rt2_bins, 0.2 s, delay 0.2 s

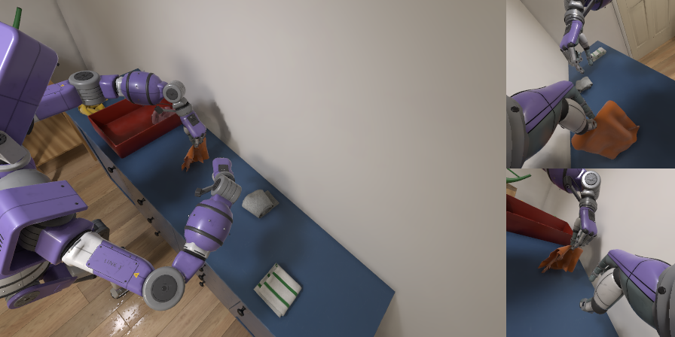R 536 -287 182, 17 19 -97, 65 72 25, 24, tips 15 19 124, 15 74 125, 6 43 75, -10 40 66. L 576 -110 161, 0 -3 -100, -4 100 -3, 0, tips 14 -40 124, 16 -54 125, 6 -45 63, -10 -43 56. Base. Camera 180 -614 1000, 49 26 -83, 67 -73 16

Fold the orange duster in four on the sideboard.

0 128 128 128 128 128 128 190 128 128 128 128 128 128 128 128 128 128 128 128 128 128 128 128 128 128 255 128 128 128 128 128 128 128 128 128 128 128 128 128 128 128
